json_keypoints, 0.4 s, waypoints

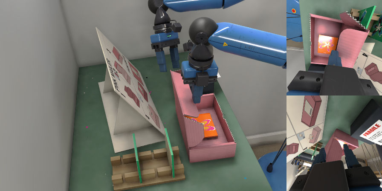R 624 -175 172, -5 48 -88, -80 -54 -25, 53. L 576 34 190, 7 0 -100, 100 -1 7, 0. Base. Camera 749 745 815, -1 -77 -64, -99 10 -10
{"right": {"points": [630.6, -232.5, 277.0, 653.8, -155.1, 181.1, 594.9, -194.5, 162.9]}, "left": {"points": [567.3, 33.8, 310.1, 585.9, 33.5, 191.1, 565.9, 33.7, 189.7]}, "base": [0.0, 0.0, 0.000]}

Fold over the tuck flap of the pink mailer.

{"right": {"points": [629.7, -232.3, 277.8, 652.9, -154.9, 181.8, 594.1, -194.4, 163.6]}, "left": {"points": [552.2, 43.8, 357.7, 571.3, 43.4, 238.8, 551.1, 43.7, 237.3]}, "base": [-0.1, 0.0, 0.000]}
